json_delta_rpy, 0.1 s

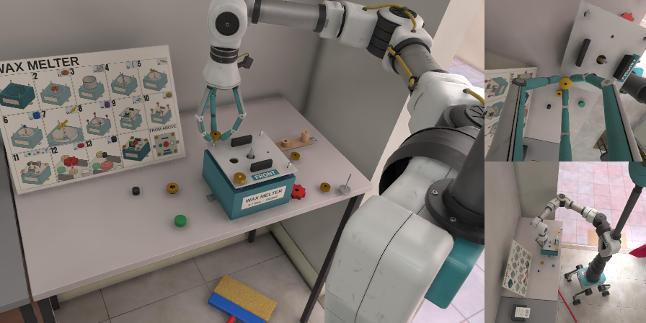R 541 -232 147, 0 0 -100, -85 53 0, 23, tips 0 -17 199, 15 9 199, -16 9 199. Base. Camera 0 390 753, 45 -63 -64, -74 -66 13

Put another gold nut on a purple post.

{"arm": {"position": {"x": 0.4, "y": 0.5, "z": -2.2}, "grip": 0.04}}
